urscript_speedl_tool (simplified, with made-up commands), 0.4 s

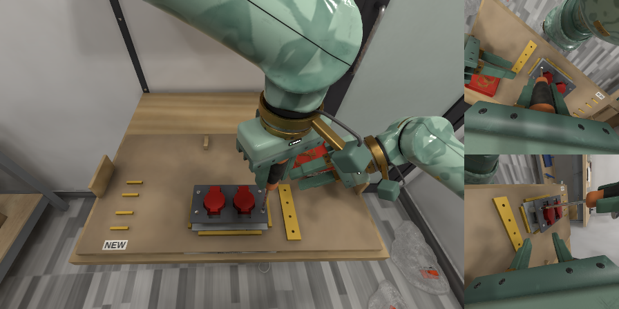R 144 380 250, -82 57 -1, -57 -82 -2, 42. L 65 291 198, 0 100 1, -90 1 -43, 30. Base. Head 0 50. Camera 499, 0 77 64, 100 0 0

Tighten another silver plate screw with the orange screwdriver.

right: speedl(in_tool([0.000, 0.000, 0.000, 0.00, 0.00, 0.00]), a=5)
right: rq_move(158)
left: speedl(in_tool([0.001, 0.000, 0.019, 0.00, 0.00, 1.02]), a=5)
left: rq_move(255)
set_base([0.000, 0.000, 0.000])
set_head([0.00, 0.00])
